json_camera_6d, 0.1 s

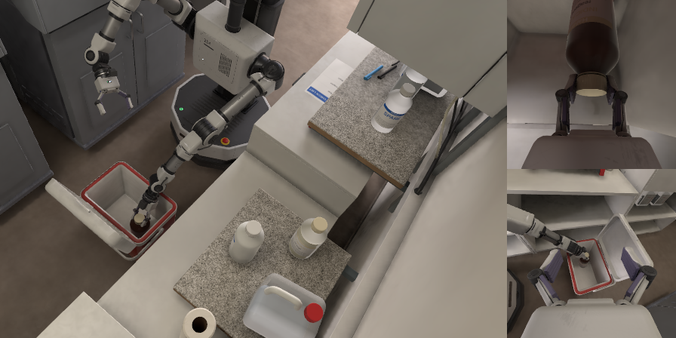R -512 -216 1461, 35 94 3, -72 29 -63, 96. L -522 232 1768, -49 78 40, 79 58 -18, 46. Camera 1917, 20 -52 -83
{"right": {"position": [-0.512, -0.216, 1.461], "rotation": [0.600, -0.194, -0.776, -0.720, 0.291, -0.630], "gripper": 0.096}, "left": {"position": [-0.522, 0.232, 1.768], "rotation": [0.370, -0.226, 0.901, 0.792, 0.583, -0.179], "gripper": 0.046}}

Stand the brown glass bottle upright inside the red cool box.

{"right": {"position": [-0.512, -0.217, 1.460], "rotation": [0.601, -0.195, -0.775, -0.720, 0.290, -0.631], "gripper": 0.096}, "left": {"position": [-0.522, 0.230, 1.765], "rotation": [0.370, -0.226, 0.901, 0.793, 0.583, -0.179], "gripper": 0.030}}
